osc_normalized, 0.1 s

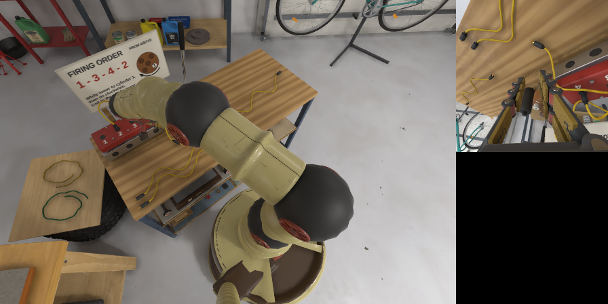R 634 28 205, 22 -39 -90, 62 76 -18, 26. Base. Camera 29 153 960, 37 -30 -88, -62 -79 0

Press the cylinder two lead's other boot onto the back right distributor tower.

[-0.022, -0.028, -0.016, 0.102, -0.020, -0.145, 0.60, 0.000, 0.000, 0.000]
